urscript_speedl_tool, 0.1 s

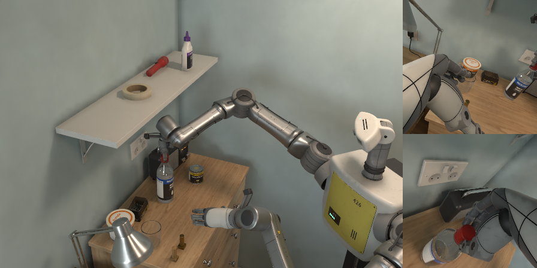R -142 966 1487, 0 100 0, -9 0 100, 25, tips 15 27 134, 26 69 135, 7 69 134, -11 47 60. L 58 968 1114, -9 62 78, 99 0 12, 104, tips 9 10 133, 25 -112 135, 7 -112 136, -11 -113 132. Camera 1211, 1 50 87, 100 -2 0

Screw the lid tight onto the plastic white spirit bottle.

speedl(in_tool([0.000, 0.000, 0.000, 0.00, 0.00, 0.00]), a=5) # right
rq_move(229) # right
set_thumb([0.000, 0.000, 0.000]) # right
set_index([0.000, 0.000, 0.000]) # right
set_middle([0.000, 0.000, 0.000]) # right
set_ring([0.000, 0.000, 0.000]) # right
speedl(in_tool([0.000, 0.000, 0.000, 0.00, 0.00, 0.00]), a=5) # left
rq_move(1) # left
set_thumb([0.000, 0.000, 0.000]) # left
set_index([0.000, 0.000, 0.000]) # left
set_middle([0.000, 0.000, 0.000]) # left
set_ring([0.000, 0.000, 0.000]) # left
